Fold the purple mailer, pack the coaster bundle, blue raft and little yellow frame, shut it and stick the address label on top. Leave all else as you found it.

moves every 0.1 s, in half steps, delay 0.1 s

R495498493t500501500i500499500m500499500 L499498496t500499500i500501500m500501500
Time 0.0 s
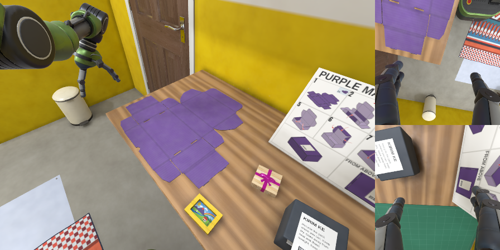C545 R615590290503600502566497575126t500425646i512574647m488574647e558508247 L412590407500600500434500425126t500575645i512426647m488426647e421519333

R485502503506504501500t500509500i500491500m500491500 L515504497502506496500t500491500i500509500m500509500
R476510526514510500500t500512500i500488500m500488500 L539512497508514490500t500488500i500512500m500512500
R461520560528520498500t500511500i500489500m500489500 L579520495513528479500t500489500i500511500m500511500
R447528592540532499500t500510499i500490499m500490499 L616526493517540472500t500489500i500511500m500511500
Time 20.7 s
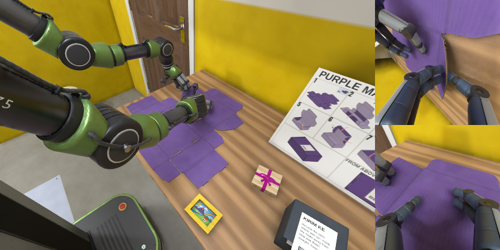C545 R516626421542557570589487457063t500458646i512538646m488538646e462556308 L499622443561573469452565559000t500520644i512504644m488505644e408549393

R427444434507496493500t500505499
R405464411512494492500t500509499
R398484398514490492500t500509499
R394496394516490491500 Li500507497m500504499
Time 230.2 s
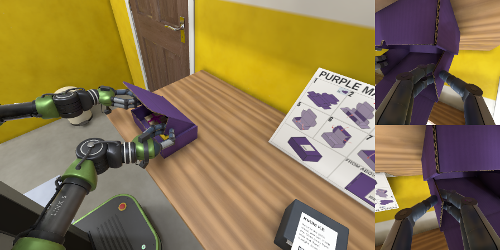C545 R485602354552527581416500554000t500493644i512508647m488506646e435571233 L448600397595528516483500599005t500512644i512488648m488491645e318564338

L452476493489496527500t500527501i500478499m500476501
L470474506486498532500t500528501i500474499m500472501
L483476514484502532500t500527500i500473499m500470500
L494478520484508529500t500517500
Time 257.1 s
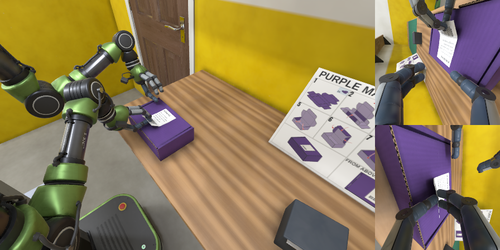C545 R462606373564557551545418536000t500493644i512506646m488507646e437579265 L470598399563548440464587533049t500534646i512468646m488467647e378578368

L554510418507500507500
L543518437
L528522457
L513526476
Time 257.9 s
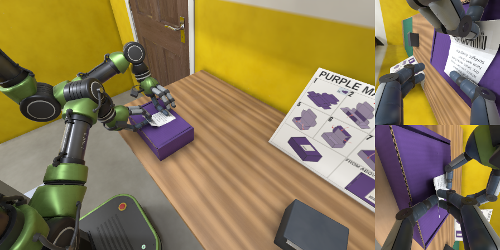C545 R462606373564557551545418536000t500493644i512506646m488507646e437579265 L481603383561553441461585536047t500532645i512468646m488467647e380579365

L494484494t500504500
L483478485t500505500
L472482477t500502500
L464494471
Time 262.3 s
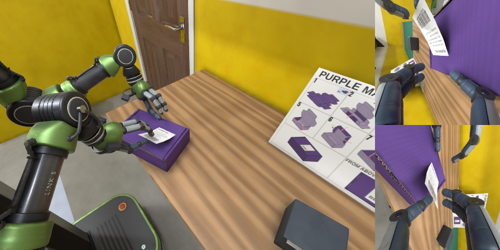C545 R469595343564557551545418536017t500482646i512517647m488516647e435572236 L475603378561553442461585536048t500533646i512468646m488467647e373579361

Rt500499500 Lt500519500
hold
hold
R497502500500486500500t500500499
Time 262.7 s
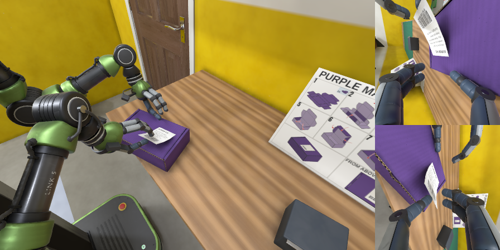C545 R469596343564557551545418536019t500481646i512517647m488516647e435573236 L475603378561553442461585536049t500533646i512468646m488467647e373579361

R497502500500474500500 Lt500519500
R499502499500464500500 Lt500520500
R499502499500460500500
R500502500500458500500t500501500
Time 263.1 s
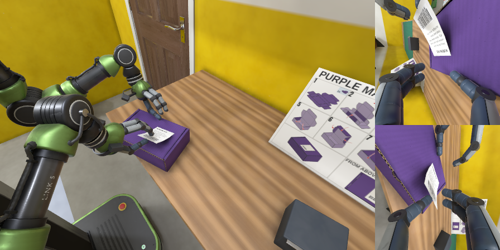C545 R469596343558557558541418540018t500481645i512517647m488516647e433571233 L475603378561553442461585536049t500533645i512468646m488467647e373579361

R499502501500460500500
R499502501501470499500
R497502500
Lt500520500
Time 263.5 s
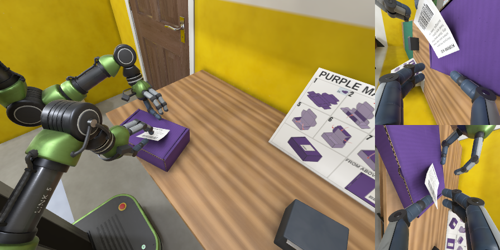C545 R469596343544557569531418548018t500482645i512517647m488516647e426570231 L475603378561553442461585536049t500534645i512468646m488467647e373579361

hold
hold
R494502506499504501500 L503512506
R493502510499510501500 L510512510
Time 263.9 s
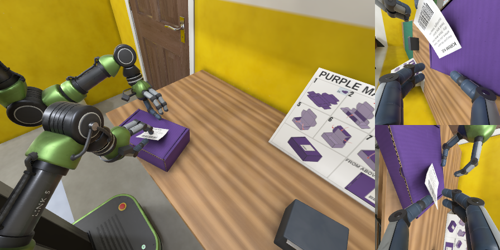C545 R469596343542557571529418549018t500482645i512517647m488516647e425569230 L475603378561553442461585536049t500534645i512468646m488467647e373579361

R488502517500516500500 L518512519
R485502522500522500500 L529514525t500520500
R484500526500524500500 L535514528
R482500528500526500500 L540516528
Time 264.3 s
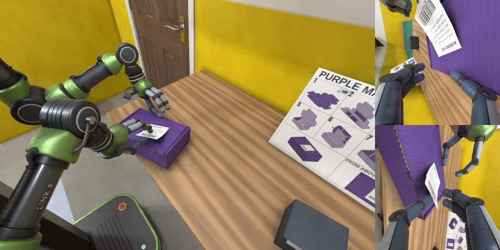C545 R467596345547557567533418547018t500482645i512517647m488516647e429571233 L477602380561553442461585536050t500534645i512468646m488467647e376579363

R484500526500526500500 L539516526
R481500526500526500500t500499500 L538514525t500519501
R481500524500522500500t500498501 L528510521t500518501
R483502519500518500500t500497501 L521508516t500514501
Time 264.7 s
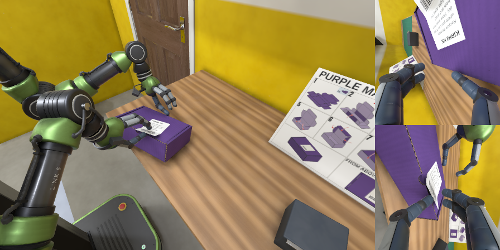C545 R466595349556557560539418541016t500484645i512517647m488516647e436574239 L483603385561554442461584536054t500539645i512468646m488467647e382578367

L511500512t500490500
Lt500483500
R496502498 Lt500484499
Lt500491499
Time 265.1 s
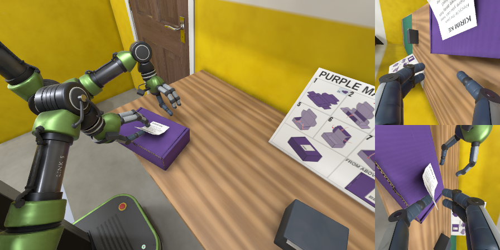C545 R464595352561557555542418538018t500481646i512517647m488516647e438576244 L486604388561553441461585536059t500544646i512468646m488467647e385577368

Lt500496499
hold
hold
R496502498
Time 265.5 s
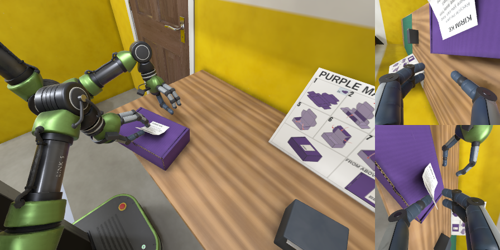C545 R464595352561557555543418538019t500481646i512517647m488516647e438576244 L486604388561553441461585536050t500535645i512468646m488467647e385577368

Rt500501500
hold
hold
hold
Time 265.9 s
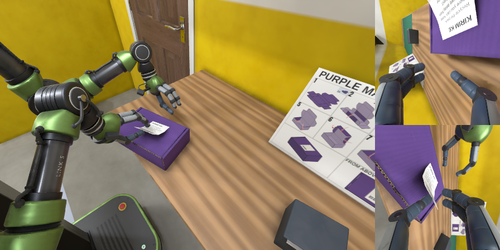C545 R464595352561557555543418538018t500481646i512517647m488516647e438576244 L486604388561553441461585536050t500535645i512468646m488467647e385577368

R493502507500504500500 L496488498
R487502515500508500500 L493474498
R482502522500512500500 L487466493
R480504525501512499500 L480466488
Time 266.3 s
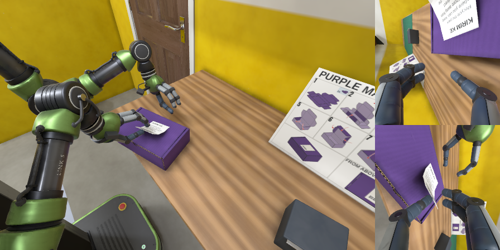C545 R464595353562557554543418538018t500482646i512517647m488516647e438576246 L486602388561553442461585536050t500535645i512468646m488467647e385577368

R477508522503512494500 L475474480
R478512518506510492500 L470482474
R479518509510508488500 L468492467
R482524501513504485500 L467498465
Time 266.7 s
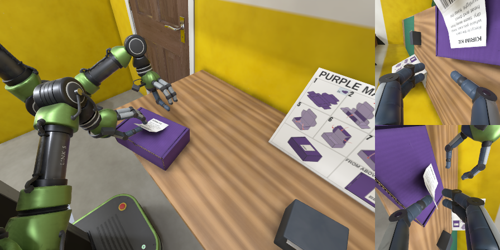C545 R461596357566555550544417533018t500482646i512517647m488516647e440577251 L483598385562553442461585536050t500535645i512468646m488467647e383578367

R483528491513502482500 L468502464
R485528487515500481500 L470504465
R485530484515500481500 L479504475
R486528486515500481500
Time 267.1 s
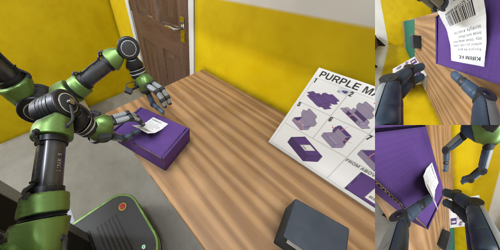C545 R459599356572545552536411526018t500482646i512517647m488516647e443576248 L478597380562553442461585536050t500535645i512468646m488467647e377579363

R489520488512500486500
L497502497
hold
Rt500499500
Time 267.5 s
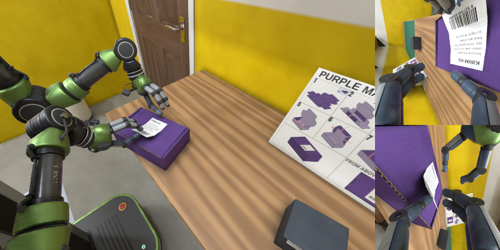C545 R457602355576535555528406520018t500482646i512517647m488516647e447575245 L477597378562553442461585536050t500535645i512468646m488467647e376579362

R496502498
hold
hold
L491506481
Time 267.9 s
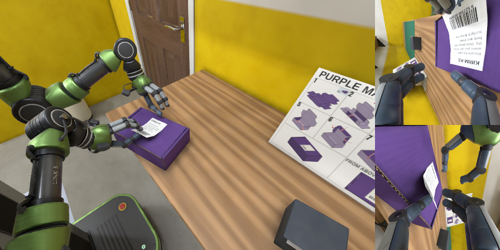C545 R457602355576534555528406520018t500481646i512517647m488516647e447575245 L476598378561553441461585536050t500535645i512468646m488467647e375579362

L482514467
Rt500501499 L478520460
L478526463
L484530474
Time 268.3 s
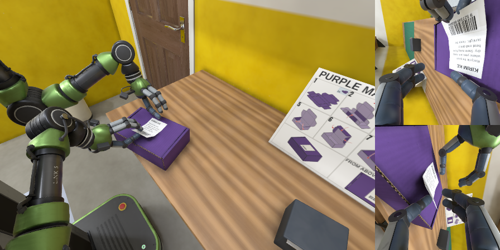C545 R457602355576535555528406520018t500481646i512517647m488516647e447575245 L475599375561553441461585536050t500535645i512468646m488467647e372580360

L490532484
L494526494
hold
Rt500500501 Lt500503501
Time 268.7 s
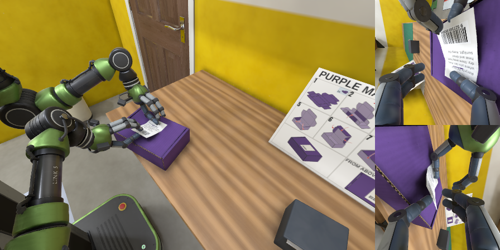C545 R457602355576534555528406520017t500482645i512517647m488516647e447575245 L473603371562553441461585536047t500531645i512468646m488467647e369580358

L497504497t500505501
L497494494t500507502
L495482491t500508502
L488476478
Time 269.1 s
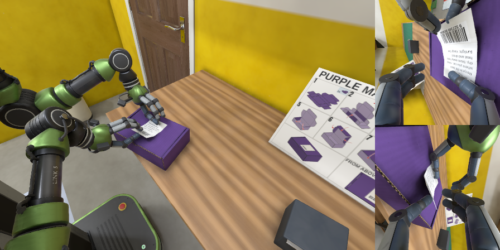C545 R457602355576535555528406520018t500482646i512517647m488516647e447575245 L473603372562553442461585536046t500530645i512468646m488467647e369580358

L478478468t500506501
L473490460t500500499
L471504458t500498499
L480516467t500497499
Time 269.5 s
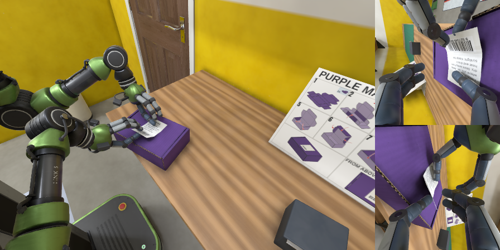C545 R457602355576535555528406520018t500482646i512517647m488516647e447575245 L470600368562553442461585536053t500538646i512468646m488467647e366580357

L485524478
L493524490
L496520496t500499500
Rt500500499 L497514497
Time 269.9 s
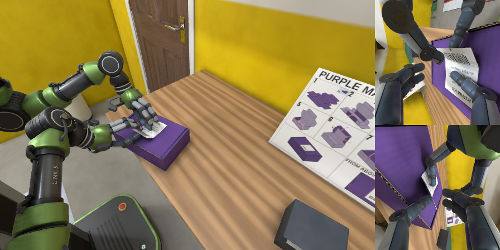C545 R457603355576535555528406520018t500481646i512517647m488516647e447575245 L468603363561553442461585536049t500533645i512468646m488467647e361580355

Rt500501499 Lt500503501
Lt500505501
Lt500506501
Rt500503499 Lt500507501
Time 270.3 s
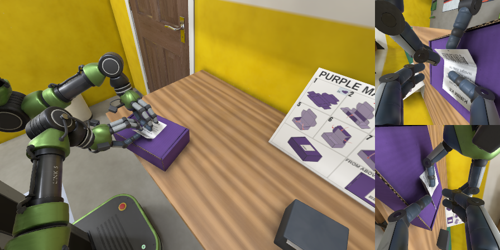C545 R457603355576534555528406520020t500480646i512517647m488516647e447575245 L467604364561553442461585536045t500530645i512468646m488467647e361580355

Lt500508502
Lt500509502
R494498494t500504499 Lt500510502
R493496493 Lt500511501
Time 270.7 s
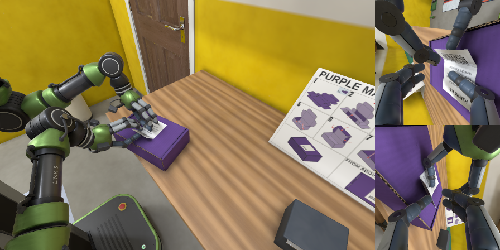C545 R457603355576534555528406520019t500480646i512517647m488516647e447575245 L467604364561553442461585536045t500530645i512468646m488467647e361580355

R493494490 Lt500511501
R493492490t500505498 Lt500512501
R492492488 Lt500513501
R492492491499500499500t500507498
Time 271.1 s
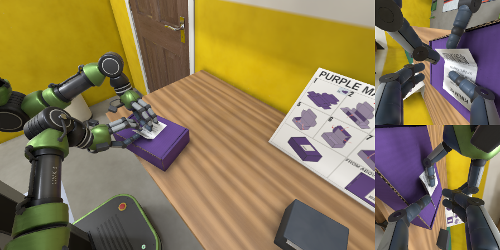C545 R457602354576534555528406520021t500479646i512517647m488516647e447575245 L467604363561553442461585536046t500530645i512468646m488467647e361580355

Rt500508497 Lt500514501
R494496494 Lt500515501
Rt500509497
Rt500507498 Lt500516501
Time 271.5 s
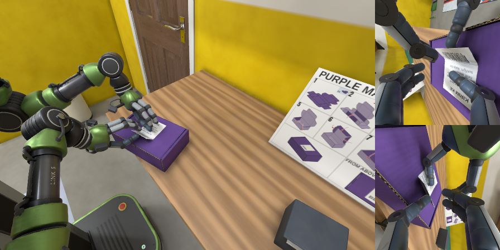C545 R457601354576534555528406520020t500479646i512517647m488516647e447575245 L467603363561553441461585536046t500531645i512468646m488467647e361580355

Rt500499501
Rt500496501 Lt500516501
Rt500496501
R497494500
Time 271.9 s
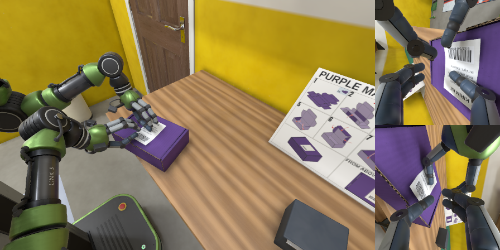C545 R456601353576534555528406520015t500484645i512517647m488516647e448575244 L468603363561553441461585536047t500532645i512468646m488467647e361580355

R497484500 Lt500517501
R496474498
R496472496 Lt500518501
R496480496
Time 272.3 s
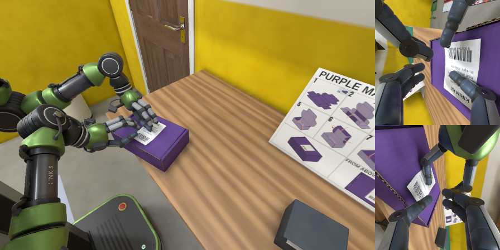C545 R456599353576534555528406520017t500482645i512517647m488516647e448575245 L468603363561553441461585536048t500532645i512468646m488467647e361580355

hold
Lt500518501
R497500500 Lt500519501
hold
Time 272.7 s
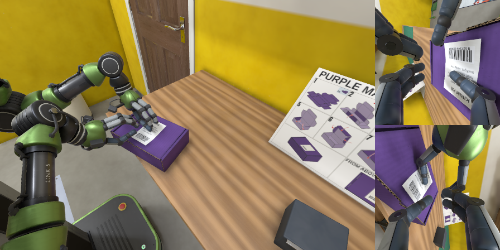C545 R456596353576534555528406520017t500482645i512517647m488516647e448575245 L468603363561553441461585536048t500533646i512468646m488467647e361580355

Lt500519500
R492502486499498501500 L497506500
R483504461497496506500 L497496500500496500500t500519500
R473510437494492508500 L494488497t500519500
R469516424490488512500 L490482493500496500500
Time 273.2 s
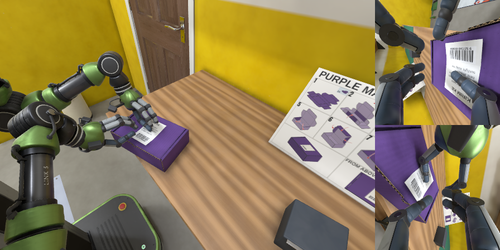C545 R455596350575536556529407521017t500482645i512517647m488516647e449575244 L468602363562553442461585536052t500537646i512468646m488467647e361580355

R469528424487484515500 L482482481
R476544431484482518500 L474486467t500508500
R483560447483480519500 L470492457t500503500
R490574466481480518500 L467502454500500500500t500497500
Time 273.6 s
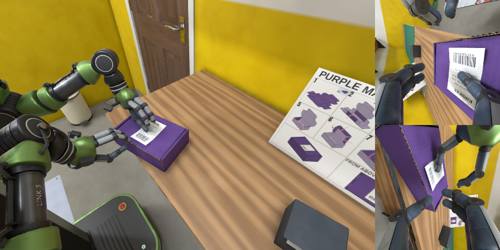C545 R451601338566546559535411531017t500482645i512517647m488516647e457570234 L465599360563553443461585535065t500550646i512468646m488467647e359579354

R495582483484482515500 L474512461t500489500
R499586496487484512500 L481520474t500486500
R501574501490486510500 L489526486t500488500
R501548501 L494532494
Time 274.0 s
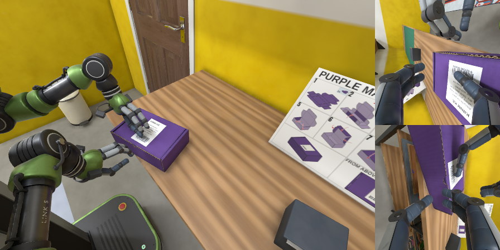C545 R450614335556556561538417542017t500482645i512517647m488516647e455566227 L462601354563553443461585535054t500539646i512468646m488467647e353579353

L497528497
L497520500
Lt500502500
Lt500505500
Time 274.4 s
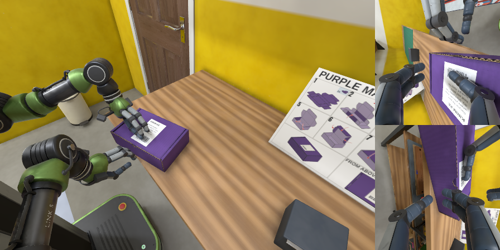C545 R451618336553559561538419545017t500482645i512517647m488516647e451566226 L461604354563553443461585535045t500530645i512468646m488467647e351578352

hold
Lt500508501
Lt500509501
Lt500510502
Lt500511502
Lt500512502
Lt500513502
Lt500513502
L499502499t500514502
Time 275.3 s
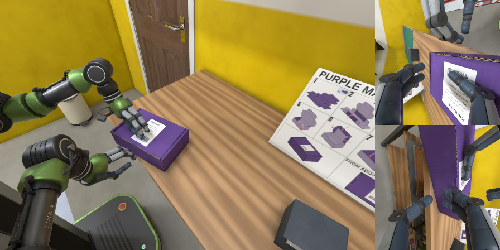C545 R451618336553559561538419545017t500482645i512517647m488516647e451566226 L461604354563553443461585536045t500530645i512468646m488467647e351578352

L499492499t500515501
L501482501t500515501
L503474509
L513474526
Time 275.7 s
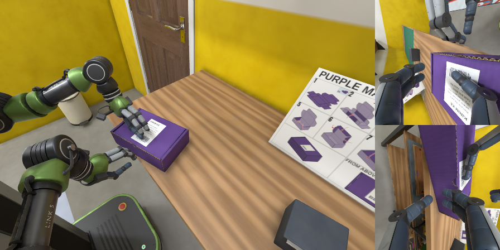C545 R451618336553559561538419545017t500482645i512517647m488516647e451566226 L462602354563553443461585535054t500538646i512468646m488467647e352578353

L531476550t500505500
L544488569t500494500
L549500578t500490499
L542512568t500490499
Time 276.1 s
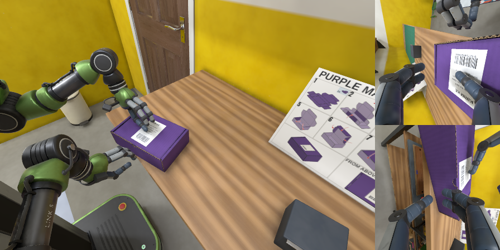C545 R451618336553559561538419545017t500482645i512517647m488516647e451566226 L467599362563553443461585535058t500542646i512468646m488467647e359579354

L529520547
L513526526
L504530510
L499528501
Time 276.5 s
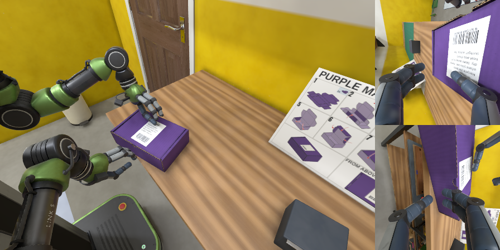C545 R451618336553559561538419545017t500482645i512517647m488516647e451566226 L472602370563553442461585535050t500535645i512468646m488467647e367580357

hold
hold
Lt500505501
Lt500507502
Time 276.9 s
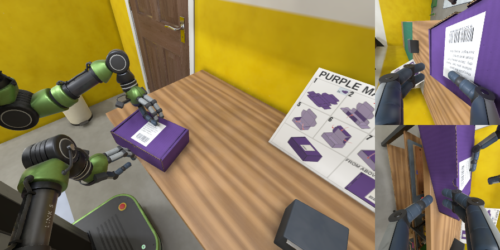C545 R451618336553559561538419545017t500482645i512517647m488516647e451566226 L471604370563553443461585536044t500529644i512468646m488467647e366580357

Lt500508502
R487502507 L500500497t500509502
R471504516499498501500 L500492497t500510502
R458506529499496501500 L497480500t500511502
R450506534497494503500 L488470508499496499500t500510501
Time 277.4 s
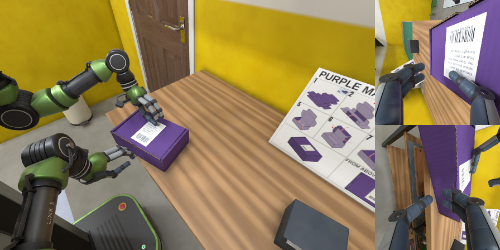C545 R449618337552559561538419545017t500482645i512517647m488516647e452567227 L472603370563553443460585536048t500532646i512468646m488467647e367580357

R448506538 L471464525497492497500t500508500
R447506540497496503500 L452462545497484494500t500500499
R448504541499496501500 L436466563496478493500t500495499
R449504543497496503500 L427472575495474491500
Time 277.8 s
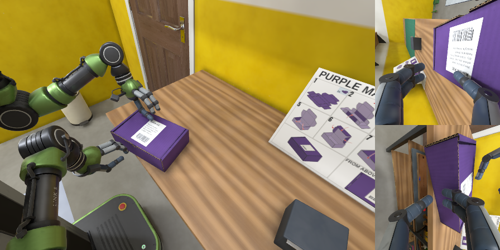C545 R441619344550561562538420547017t500482645i512517647m488516647e453571236 L467597375566552446460586532055t500540646i512468646m488467647e365580357

R459504536 L436482566493478493500t500495500
R474504522 L458492543496486496500
hold
hold
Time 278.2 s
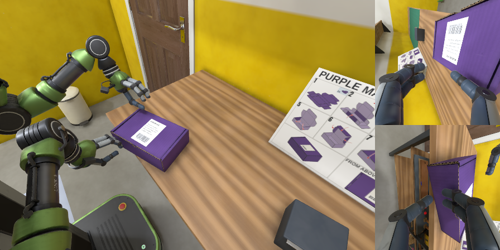C545 R435619349549562562538421548017t500482645i512517647m488516647e451574244 L458594385574547452460588525050t500534646i512468646m488467647e361579352

hold
hold
hold
hold
hold
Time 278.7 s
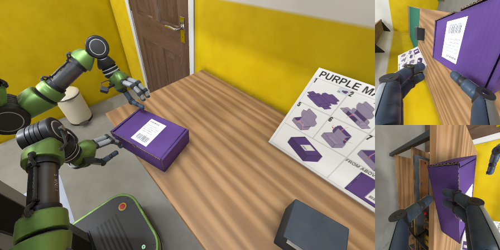C545 R435620349548562562538421548017t500482645i512517647m488516647e451574244 L458594385574547453460588525049t500534646i512468646m488467647e360579352

R497502497
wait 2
R501502507 L491490511499494496500t500508500i500492500m500492500
R507502516 L485480525496486490500t500517500i500483500m500483500
R512502524 L478472538493482487500t500519500i500480500m500481500
R516500529 L478472543493480487500
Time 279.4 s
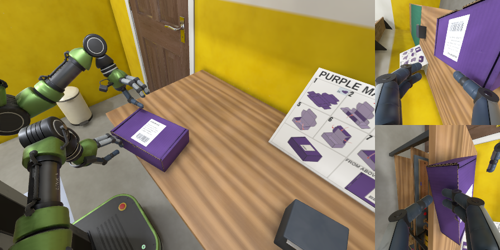C545 R436620351548562562538421548017t500482645i512517647m488516647e450575245 L457592388577545455461589522069t500544646i512458647m488458647e360579351

R519500532500502500500 L478474546495478489500
R522500535500504500500 L480476549495478489500
R522502535500506500500 L482480550496476490500i500499500
R523502536500506500500 L485482551496478490500m500499500
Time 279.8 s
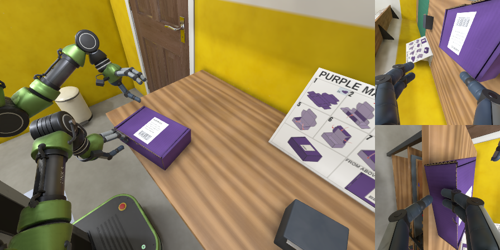C545 R440620356549562561539422548017t500482645i512516646m488516647e446576247 L454587396585538463465593515089t500553646i512447646m488448647e360579349

R523502533499506499500i500502500 L485486551497478491500
R523500536501506499500 L486488549499480493500
R525502535501506499500m500501500 L489492535499486496500
R522502535
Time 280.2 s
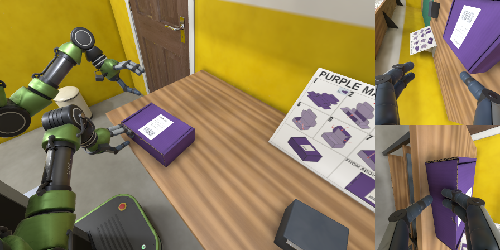C545 R444620362551562560540421547017t500482645i512517646m488516646e443577252 L452585404590533473468594509089t500553646i512447647m488447647e361579348

R516502523500504500500
R507500510
R495498491
R486496480m500502501
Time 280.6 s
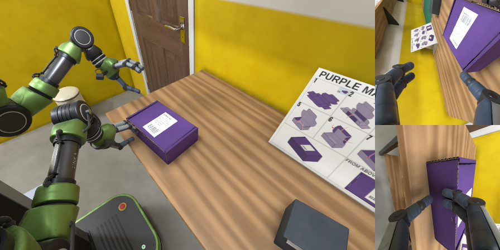C545 R446620366552562559542421546018t500482645i512517646m488516646e441578255 L452584406591533475468594508089t500553646i512447647m488447647e361579349

R486496480i500499500m500501500
hold
hold
hold
